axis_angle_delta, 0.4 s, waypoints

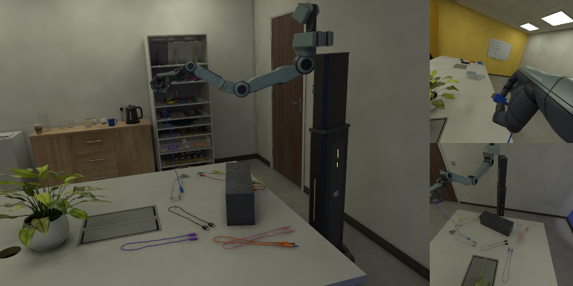R 571 765 1382, 1 54 -84, 74 57 37, 7, tips 23 37 129, 24 71 131, 8 54 75, -13 52 67. Base. Camera -1241 1668 1574, 78 -57 -26, -60 -80 -5

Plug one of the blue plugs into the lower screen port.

position: -3.1 1.2 6.5; rotation: 0.59 -0.81 0.00 0.5; gripper: 0.0; thumb: 0.1 0.5 -0.1; index: 0.1 -0.6 -0.3; middle: 0.0 0.0 0.1; ring: 0.0 0.0 0.0
base: 0.0 0.0 0.0
